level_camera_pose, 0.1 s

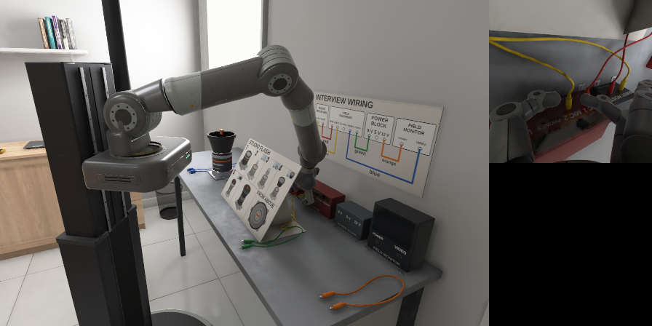R 241 532 1101, -3 89 46, -38 -44 81, 32, tips 0 -29 158, 30 121 161, 0 27 160, -30 125 157. Base. Camera 579, 0 33 94, 100 -1 0
R560633525497589546462456581032t500500500i500500500m500500500r500500500 B500500500

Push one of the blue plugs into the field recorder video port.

R561626524497590543460459582031t500501500i500504497
